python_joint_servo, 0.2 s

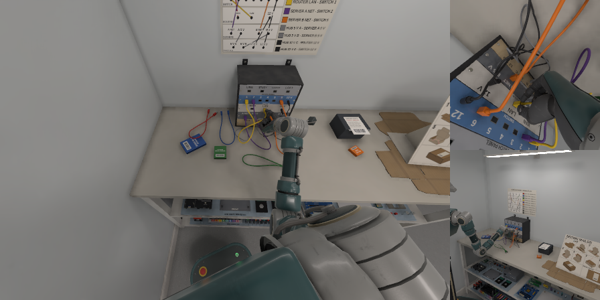R joints 9 10 31 106 25 -70 157, 569 -421 125, 100 -10 -1, -1 0 -100, 0, tips 15 35 123, 17 56 124, 6 43 70, -10 40 63, -21 39 57. Torso joints 722. Base. Camera 117 -31 633, 54 -21 -82, -37 -93 0
arm.servo_j([0.154, 0.182, 0.546, 1.848, 0.439, -1.222, 2.741])
arm.gripper.move(0.000)
arm.move_thumb(0.015, 0.035, 0.123)
arm.move_index(0.017, 0.056, 0.124)
arm.move_middle(0.006, 0.043, 0.070)
arm.move_ring(-0.010, 0.040, 0.063)
arm.move_little(-0.021, 0.039, 0.057)
torso.move(0.722)
base.move(0.000, 0.000, 0.000)

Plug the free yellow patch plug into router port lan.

arm.servo_j([0.159, 0.181, 0.543, 1.841, 0.437, -1.217, 2.739])
arm.gripper.move(0.013)
arm.move_thumb(0.015, 0.028, 0.124)
arm.move_index(0.014, 0.069, 0.126)
arm.move_middle(0.006, 0.043, 0.074)
arm.move_ring(-0.010, 0.041, 0.068)
arm.move_little(-0.021, 0.039, 0.058)
